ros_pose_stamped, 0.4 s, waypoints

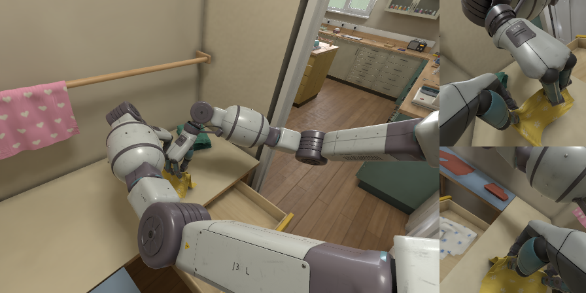R 688 11 907, 0 0 -100, 5 100 0, 0, tips 20 47 153, 29 65 155, 5 63 154. L 806 8 909, 0 0 -100, 4 100 0, 0, tips 22 -44 154, 31 -64 155, 4 -63 155. Base. Camera 226 414 1526, 46 -64 -61, -75 -65 12
right_pose: {position: {x: 0.6880, y: 0.0108, z: 0.9072}, orientation: {x: 0.023, y: 1.000, z: -0.002, w: 0.000}}
right_gripper: {position: 0.0000}
right_thumb: {thumb_x: 0.0195, thumb_y: 0.0469, thumb_z: 0.1530}
right_index: {index_x: 0.0293, index_y: 0.0646, index_z: 0.1546}
right_middle: {middle_x: 0.0049, middle_y: 0.0628, middle_z: 0.1536}
left_pose: {position: {x: 0.8058, y: 0.0075, z: 0.9088}, orientation: {x: 0.021, y: 1.000, z: -0.002, w: 0.002}}
left_gripper: {position: 0.0000}
left_thumb: {thumb_x: 0.0221, thumb_y: -0.0443, thumb_z: 0.1541}
left_index: {index_x: 0.0306, index_y: -0.0636, index_z: 0.1552}
left_middle: {middle_x: 0.0044, middle_y: -0.0626, middle_z: 0.1545}
base: {forward: 0.0000, left: 0.0000, turn_left: 0.000}

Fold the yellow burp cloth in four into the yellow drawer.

right_pose: {position: {x: 0.6789, y: 0.0070, z: 0.9385}, orientation: {x: 0.023, y: 1.000, z: 0.003, w: 0.001}}
right_thumb: {thumb_x: 0.0264, thumb_y: 0.0854, thumb_z: 0.1346}
right_index: {index_x: 0.0287, index_y: 0.0390, index_z: 0.1418}
right_middle: {middle_x: 0.0066, middle_y: 0.0516, middle_z: 0.1474}
left_pose: {position: {x: 0.7962, y: 0.0046, z: 0.9398}, orientation: {x: 0.021, y: 1.000, z: -0.003, w: 0.000}}
left_thumb: {thumb_x: 0.0270, thumb_y: -0.0875, thumb_z: 0.1342}
left_index: {index_x: 0.0278, index_y: -0.0356, index_z: 0.1410}
left_middle: {middle_x: 0.0069, middle_y: -0.0493, middle_z: 0.1472}
base: {forward: -0.0001, left: 0.0002, turn_left: 0.000}
